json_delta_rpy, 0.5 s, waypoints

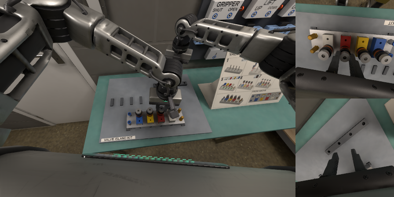R 530 -106 964, 0 0 -100, -30 -95 0, 34. L 315 -44 931, 0 0 -100, 0 100 0, 24. Base. Head 4 57. Camera 110 5 1329, 54 4 -84, 7 -100 0

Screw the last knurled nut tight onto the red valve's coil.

{"right": {"position": {"x": -0.5, "y": 0.2, "z": 0.2}}, "left": {"position": {"x": 0.0, "y": -0.1, "z": 0.0}, "rotation": {"roll": 0.0, "pitch": 0.0, "yaw": -54.1}, "grip": 0.36}, "base": {"forward": -0.1, "left": 0.0, "turn_left": 0.0}}
